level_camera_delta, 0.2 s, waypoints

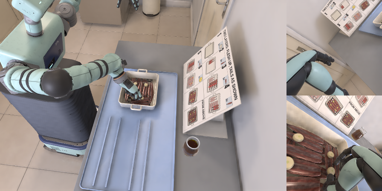R -51 802 573, 2 100 -1, 79 -2 -61, 15, tips 14 20 90, 15 59 92, 5 37 59. L -87 603 1016, 0 100 0, -98 0 20, 81, tips 13 10 103, 18 -89 104, 3 -90 105. Base. Camera 827, 0 81 59, 100 0 0

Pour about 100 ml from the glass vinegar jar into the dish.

R499469500500500500501t500500500i500500500m500500503 L500500500 B500500500
